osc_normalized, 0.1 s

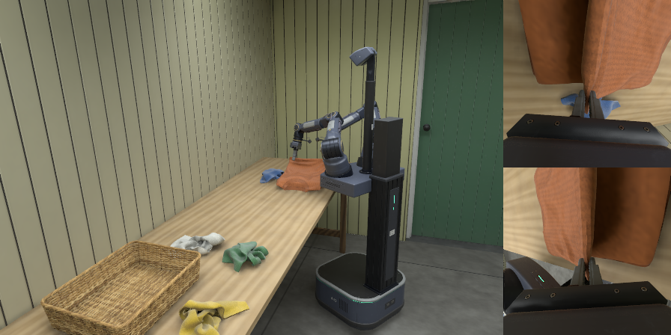R 380 -64 936, -18 49 -85, 51 -69 -51, 7. L 567 56 936, -2 30 -95, -54 80 26, 8. Base. Camera -1361 1711 1612, 80 -53 -28, -57 -82 -5

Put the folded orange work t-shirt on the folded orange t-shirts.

[0.022, -0.034, -0.048, 0.000, 0.000, 0.000, 0.92, 0.025, -0.039, -0.050, 0.035, 0.011, 0.005, 0.92, 0.000, 0.000, 0.000]
